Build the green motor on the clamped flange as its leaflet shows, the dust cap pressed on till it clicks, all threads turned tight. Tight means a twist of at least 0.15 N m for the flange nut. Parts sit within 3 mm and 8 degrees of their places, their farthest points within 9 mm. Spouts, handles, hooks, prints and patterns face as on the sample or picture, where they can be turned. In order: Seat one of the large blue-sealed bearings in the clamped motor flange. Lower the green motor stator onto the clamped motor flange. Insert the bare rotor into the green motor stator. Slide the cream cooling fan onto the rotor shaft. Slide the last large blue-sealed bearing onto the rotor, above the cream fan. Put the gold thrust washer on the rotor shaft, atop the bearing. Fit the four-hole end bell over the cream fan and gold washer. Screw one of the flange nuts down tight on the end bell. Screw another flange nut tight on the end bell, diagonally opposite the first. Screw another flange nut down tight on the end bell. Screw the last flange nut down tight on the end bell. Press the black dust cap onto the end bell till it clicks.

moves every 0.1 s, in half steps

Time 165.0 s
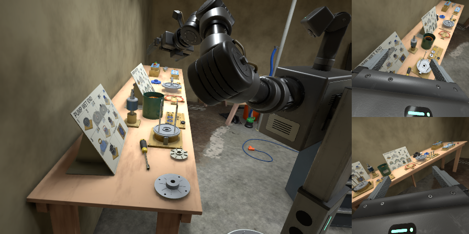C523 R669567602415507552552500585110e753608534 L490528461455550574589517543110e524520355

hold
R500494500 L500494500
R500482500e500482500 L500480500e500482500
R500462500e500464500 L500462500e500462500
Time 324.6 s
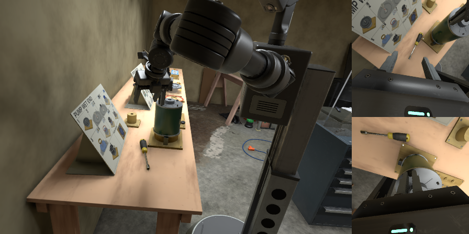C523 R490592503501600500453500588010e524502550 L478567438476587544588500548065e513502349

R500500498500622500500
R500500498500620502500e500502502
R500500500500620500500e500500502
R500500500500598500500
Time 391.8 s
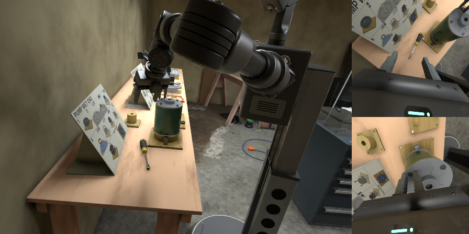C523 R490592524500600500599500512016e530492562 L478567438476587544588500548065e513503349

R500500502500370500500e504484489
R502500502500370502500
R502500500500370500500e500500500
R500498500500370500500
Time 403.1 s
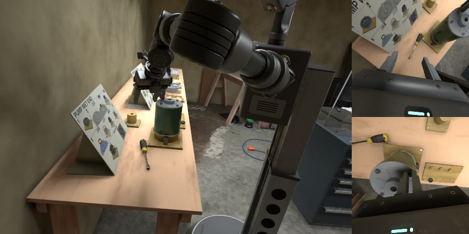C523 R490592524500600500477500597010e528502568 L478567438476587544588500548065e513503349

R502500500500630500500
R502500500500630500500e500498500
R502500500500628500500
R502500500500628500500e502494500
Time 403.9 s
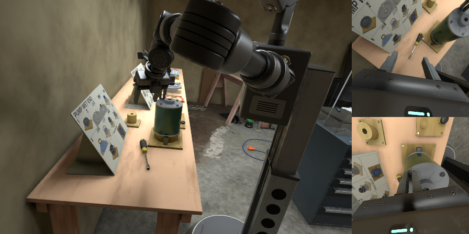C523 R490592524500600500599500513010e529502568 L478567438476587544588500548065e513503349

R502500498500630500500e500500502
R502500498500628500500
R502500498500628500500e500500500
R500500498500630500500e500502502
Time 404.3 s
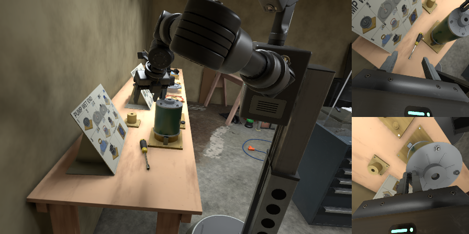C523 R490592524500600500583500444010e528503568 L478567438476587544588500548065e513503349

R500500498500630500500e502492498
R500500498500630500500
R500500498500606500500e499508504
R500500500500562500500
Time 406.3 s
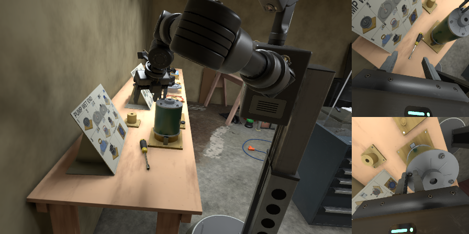C523 R490592524500600500597500476016e530496564 L478567438476587544588500548065e513502349

R500500500498376500500e507474484
R500500500498376500500
R500500500500376500500
R502500500500376500500e502488489
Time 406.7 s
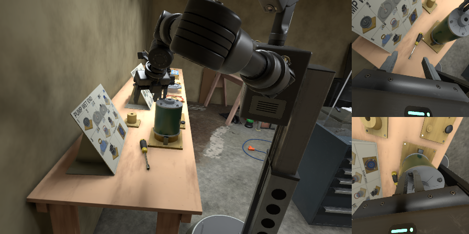C523 R490592524500600500585500553016e531491561 L478567438476587544588500548065e513503349

R500498500500378500500
R500498500498376500500e500498502
R500500502498376500500
R500502502500376500500e501502504
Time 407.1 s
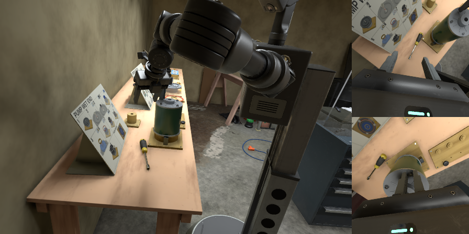C523 R490592524501600500522500598016e531490561 L478567438476587544588500548065e513502349

R500500500500374500500e500500500
R500500500500374500500e499506504
R500498500500374500500
R500500500498376500500e500500502
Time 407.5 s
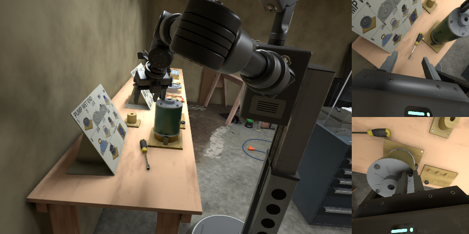C523 R490592524500600500444500583016e531490560 L478567438476587544588500548065e513503349

R500498500498376500500
R502500502500378500500e499504504
R500500502500376500500
R500500500500376500500e500502502
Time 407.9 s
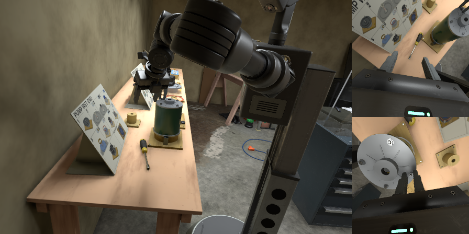C523 R491592524500600500404500527016e531490560 L478567438476587544588500548065e513502349

R500500500500376500500e501502504
R502500498498376500500
R500500500500376500500e503492493
R500500500500384500500
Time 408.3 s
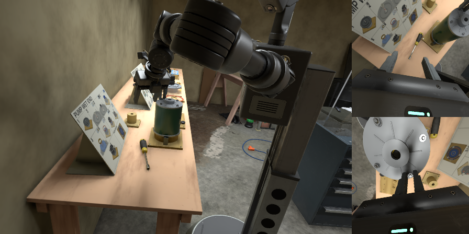C523 R490592524500600500419500442016e531489560 L478567438476587544588500548065e513503349

R500500500500420500500
R500498500500462500500
hold
R500500500500500500484
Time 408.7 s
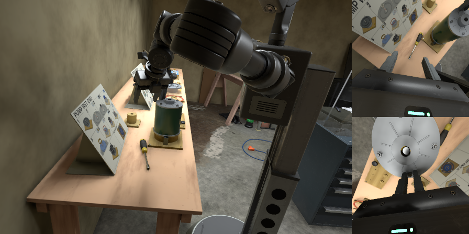C523 R490592524500600500436500423016e532488558 L478567438476587544588500548065e513503349

hold
hold
R500500500
R500500500500508500500
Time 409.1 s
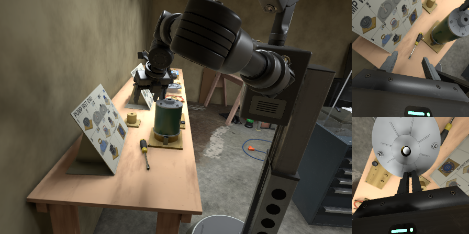C523 R490592524500600500436500423009e532488558 L478567438476587544588500548065e513503349

R500500500500542500500
R500500500500580500500
R500500500500608500500
R500500500500614500500
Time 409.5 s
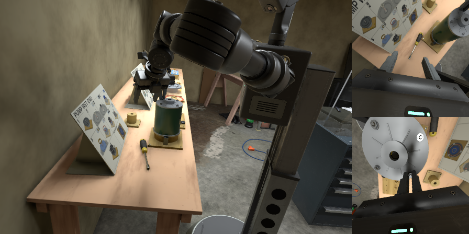C523 R490592524500600500407500464009e531490561 L478567438476587544588500548065e513503349

R500500500500616500500
R500500500500616500500
R500500500500616500500
R500500500500616500500e495522513
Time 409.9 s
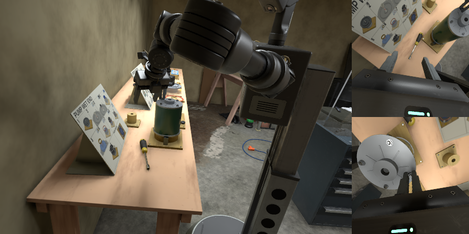C523 R490592524500600500407500537009e530495564 L478567438476587544588500548065e513503349

R502500500500616500500
R502500500500616500500
R502500500500616500500
R502500500500616500500
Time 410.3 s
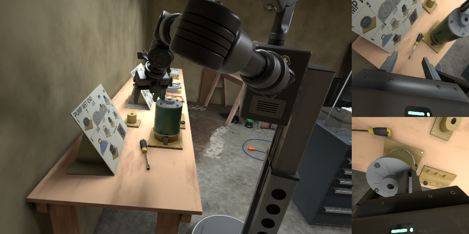C523 R490592524500600500457500590009e529500567 L478567438476587544588500548065e513503349

R502500500500616500500e495520507
R502500500500616500500e498506500
R502500500500618500500e500500498
R502500500500612498500
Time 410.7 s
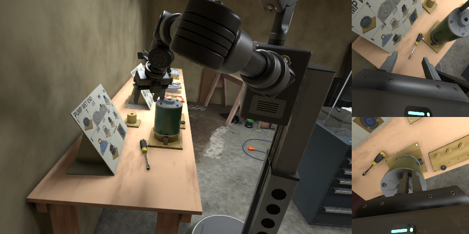C523 R490592524500600500529500596011e529502568 L478567438476587544588500548065e513503349

R502500500500576498500
R500500500500536500500
hold
hold
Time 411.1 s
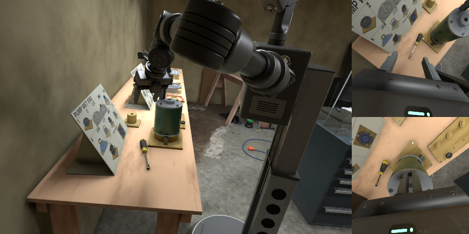C523 R491592524500600500551500586010e528503568 L478567438476587544588500548065e513503349

R500500500500502500500
hold
hold
R500500500500528500500e503484493
R500500500500558500500
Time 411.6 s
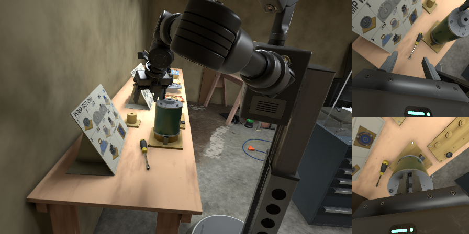C523 R490592524500600500555500583010e528502568 L478567438476587544588500548065e513503349

R500500500500578500500
R500500500500578500500e498506502
R500500500500552500500
hold
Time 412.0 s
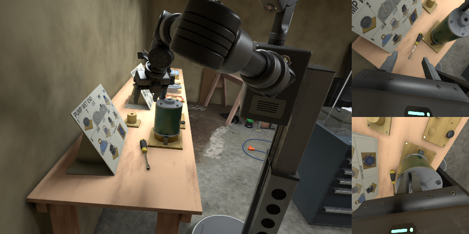C523 R490592524500600500586500551009e528502568 L478567438476587544588500548065e513502349

R500500500500508500500
hold
hold
R500500500500502500510
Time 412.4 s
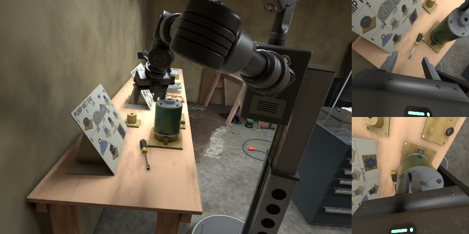C523 R490592524500600500587500549009e528502568 L478567438476587544588500548065e513502349

R500500500500502500509
hold
hold
hold
hold
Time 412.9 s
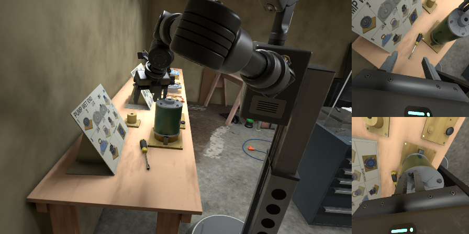C523 R490592524500600500588500548018e528502568 L478567438476587544588500548065e513502349

R500478502500498500500
R503458504500494502500
R511444514501484506500
R524450528504472509528
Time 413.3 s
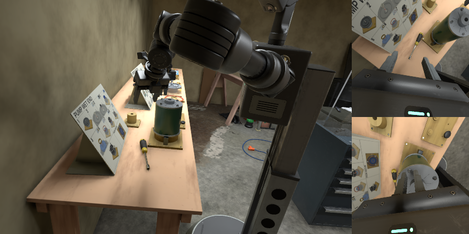C523 R491585525498600500584502553018e530498569 L478567438476587544588500548065e513502349

R535466542504464511500e537458551
R543484550505460513500
R546504556503460514500
R546516556503460514500
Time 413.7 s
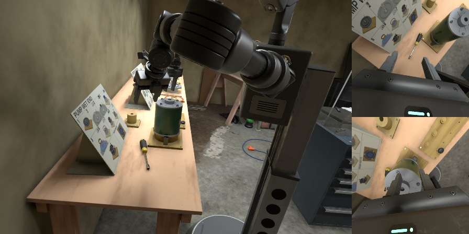C523 R498582533490599502570506571046e537492580 L478567438476587544588500548065e513503349

R544526554503460514500
R543532548505460513500
R540540547505460513500
R538544543505460513500
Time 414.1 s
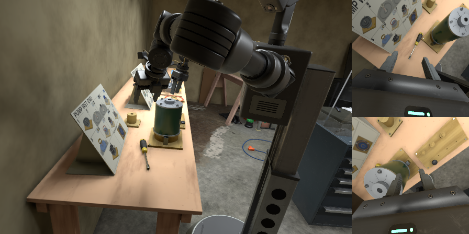C523 R507589544479598500546509588046e544496592 L478567438476587544588500548065e513503349

R535550540505460513500
R532554538505458513500e530542555
R532558534503458514500
R529560533503460514500
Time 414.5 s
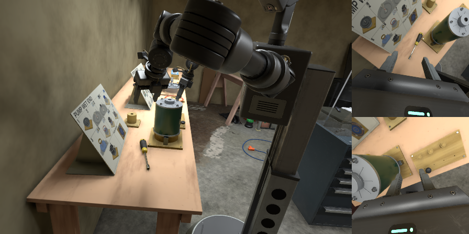C523 R513599550471596496520510598046e550504603 L478567438476587544588500548065e513503349

R529562531503460514500
R527564531505460513500
R527564529505458513500
R527564529505458513500
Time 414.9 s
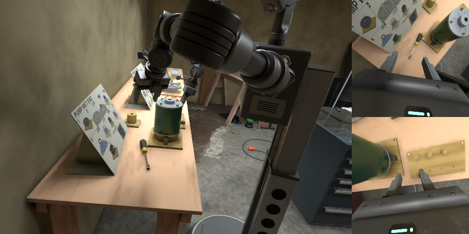C523 R518611556465593491492507599046e558517614 L478567438476587544588500548065e513503349

R528564529503460514500
R528564529503462514500e578570553
R528560527503462514500
R525554523503462514500
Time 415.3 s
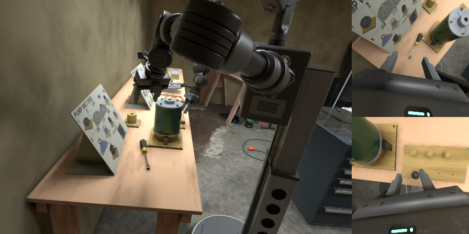C523 R524623561461590483468503595046e572530623 L478567438476587544588500548065e513503349

R521542520503468514500
R515532515502474510500
R508518509
hold
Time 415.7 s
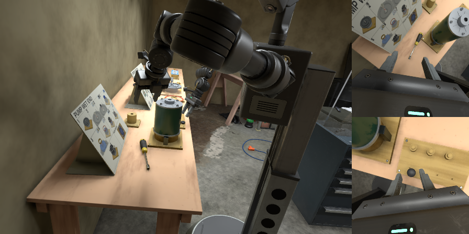C523 R526629564459589479454500589046e583537627 L478567438476587544588500548065e513503349

R500502498
hold
hold
hold
R493518497500498502500
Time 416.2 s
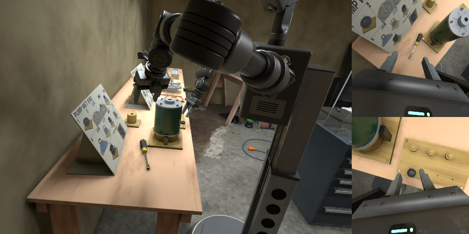C523 R526629564459589479454500589046e583538627 L478567438476587544588500548065e513503349

R486536493
R484548493
R489544494
R493540497
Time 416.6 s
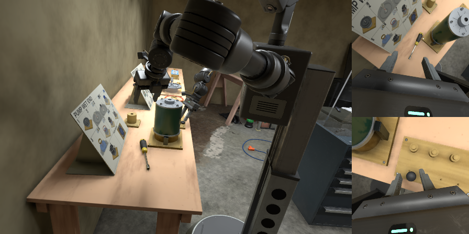C523 R524635563458588478454500589046e580543626 L478567438476587544588500548065e513503349

R500534498
hold
R502508500
hold
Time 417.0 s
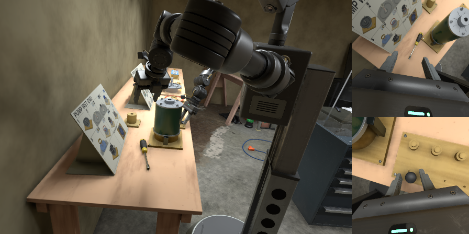C523 R524641562458588479454500589046e580546625 L478567438476587544588500548065e513503349

R500500500500500500473
hold
hold
R500500502
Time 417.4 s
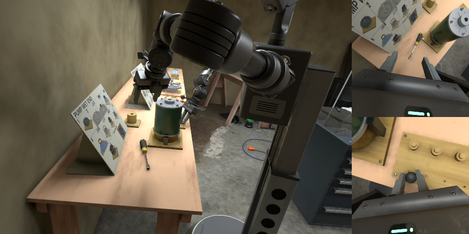C523 R524641562458588478454500589029e580546625 L478567438476587544588500548065e513503349

hold
hold
hold
R500480498e494480501
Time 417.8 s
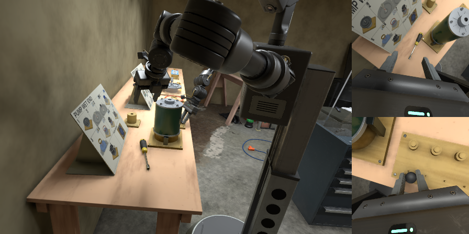C523 R524641562458588478454500589029e580546625 L478567438476587544588500548065e513503349

R499458494500496500500
R495432485500488500500
R491420475500480500500
R484406462500476500500
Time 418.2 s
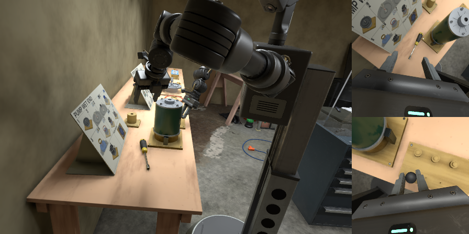C523 R522628559460588475446499584029e579539626 L478567438476587544588500548065e513502349

R480400455500472498500
R475396448500472498500e453424479
R474396446500470500500e452418473
R476398444500470500500e455422471
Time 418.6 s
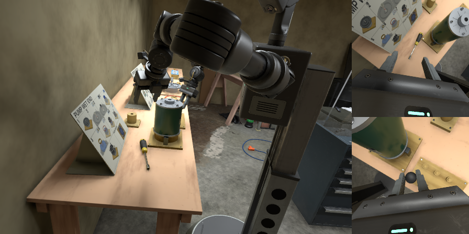C523 R518609550465588468432500573029e571525623 L478567438476587544588500548065e513503349

R476398444500470500500e461422469
R475400440500472500500e460428465
R472404436500472500500e459430461
R467414429500470500500e451438451
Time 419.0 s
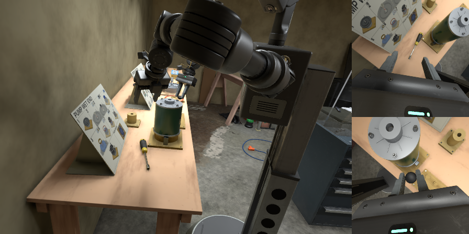C523 R513590539472588462419499559029e564511617 L478567438476587544588500548065e513503349

R461426418500470500500
R459450410500472500500
R456470405500474500500
R459488412500476500500
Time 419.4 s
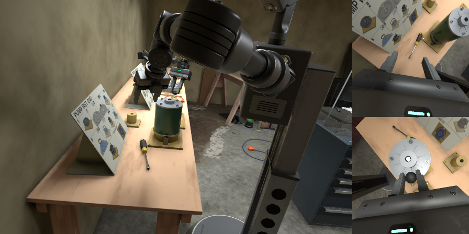C523 R506582524478588459411500545029e551503605 L478567438476587544588500548065e513502349

R464500426498480500500
R474504446498484500500
R484506462498490500500e475500466
R492502481500494502500
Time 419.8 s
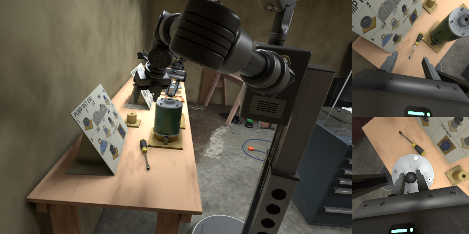C523 R500582512484588456406500535029e543504595 L478567438476587544588500548065e513502349

hold
R500498498
R500500500
hold
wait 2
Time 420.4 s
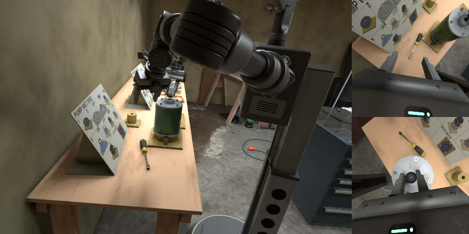C523 R500582512483588456406499534029e542503594 L478567438476587544588500548065e513503349

R500510500
R502518502
R502524502
R500520502
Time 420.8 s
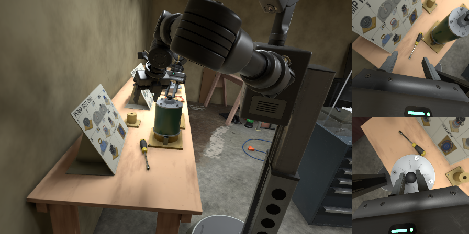C523 R500585512483588456406499534029e541505594 L478567438476587544588500548065e513503349

R500522500502500498500
R500526500
R500532500504500497500
R500540502
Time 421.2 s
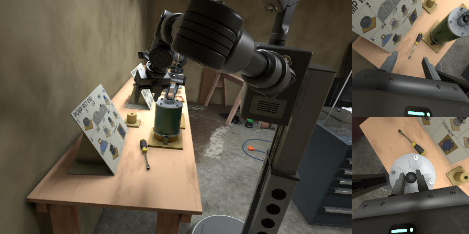C523 R500587512483588456406499534029e541506594 L479566438476587544588500548065e513503349

R500542502
hold
hold
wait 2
R500524500502500498500
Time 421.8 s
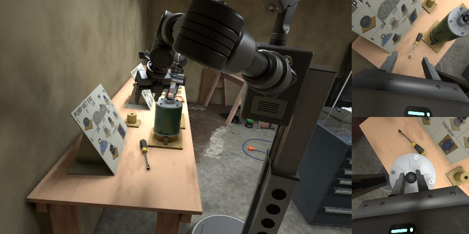C523 R500587512483588456406499534029e541507594 L479567438476587544588500548065e513503349

R500510500500500498500
R500502500
R500498500
R500496500
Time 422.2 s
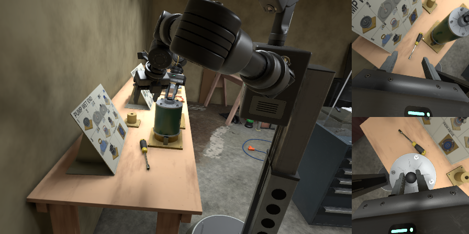C523 R500587512484588456406500534029e541507594 L478567438476587544588500548065e513503349

hold
hold
hold
R500496500500500500514
hold
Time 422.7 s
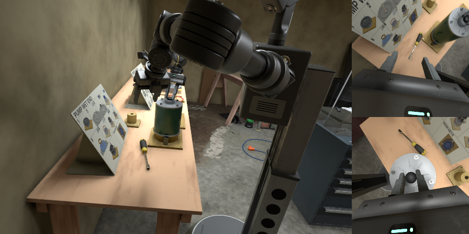C523 R500587512484588456406500534034e541507594 L478567438476587544588500548065e513503349

hold
hold
R500502500
hold
hold
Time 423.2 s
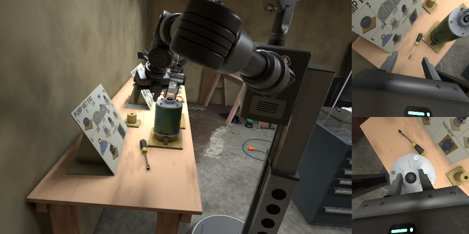C523 R500586512484588456406500534043e541506594 L478567438476587544588500548065e513503349

hold
R502480500
R503458504500500500538
R506438519
